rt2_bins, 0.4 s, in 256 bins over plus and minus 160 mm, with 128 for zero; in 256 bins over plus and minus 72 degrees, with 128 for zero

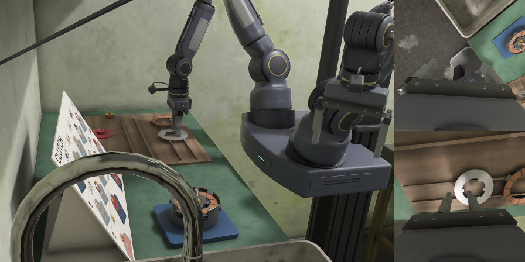R 355 -257 56, 0 0 -100, 2 -100 0, 37. L 177 421 280, 0 0 -100, 71 -70 0, 110. Base. Camera 708 1115 611, -28 -89 -37, -96 28 6

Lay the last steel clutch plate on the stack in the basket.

0 128 129 110 128 128 128 169 128 128 128 128 128 128 0 128 128 128
